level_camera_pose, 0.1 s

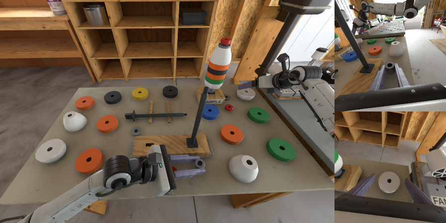R 445 411 569, -3 70 72, 100 0 4, 108. L 104 448 175, 87 43 23, 26 0 -97, 32. Base. Head 0 46. Camera 490, 0 72 69, 100 0 0
R611603392497570572600500504108 L526612294587543523526500403032 B500500500 E500500

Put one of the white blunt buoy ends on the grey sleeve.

L526601294588543521523500403020
